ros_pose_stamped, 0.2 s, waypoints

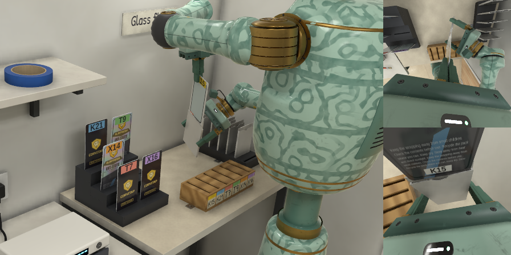R 485 -77 158, 40 66 -64, 92 -23 33, 93. L 457 -40 368, -7 -10 -99, -28 -95 11, 1. Base. Camera -607 1243 875, 59 -71 -38, -74 -67 10
right_pose: {position: {x: 0.4855, y: -0.0771, z: 0.1583}, orientation: {x: -0.672, y: -0.606, z: -0.407, w: 0.123}}
right_gripper: {position: 0.0925}
left_pose: {position: {x: 0.4571, y: -0.0399, z: 0.3677}, orientation: {x: 0.988, y: -0.145, z: -0.028, w: 0.054}}
left_gripper: {position: 0.0009}
base: {forward: 0.0000, left: 0.0000, turn_left: 0.000}

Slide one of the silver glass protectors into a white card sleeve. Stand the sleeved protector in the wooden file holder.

right_pose: {position: {x: 0.4853, y: -0.0773, z: 0.1586}, orientation: {x: -0.672, y: -0.606, z: -0.408, w: 0.123}}
right_gripper: {position: 0.0825}
left_pose: {position: {x: 0.4601, y: -0.0416, z: 0.3623}, orientation: {x: 0.988, y: -0.143, z: -0.026, w: 0.051}}
left_gripper: {position: 0.0000}
base: {forward: 0.0001, left: -0.0001, turn_left: 0.000}
